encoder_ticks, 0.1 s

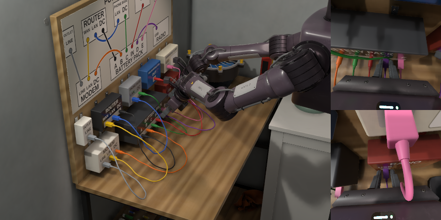R joints 53 15 -50 39 -31 -32 59, 756 -164 65, 58 8 -81, 16 -99 1, 26. L joints 51 3 -64 49 -24 -56 89, 688 6 64, 58 9 -81, 15 -99 0, 16. Torso joints 810. Base. Camera -270 1429 1085, 48 -72 -50, -83 -55 -1
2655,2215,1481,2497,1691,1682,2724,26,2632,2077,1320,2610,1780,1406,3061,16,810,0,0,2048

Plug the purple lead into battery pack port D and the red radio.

2654,2217,1481,2500,1692,1684,2723,28,2632,2079,1317,2614,1785,1404,3063,31,810,0,0,2048
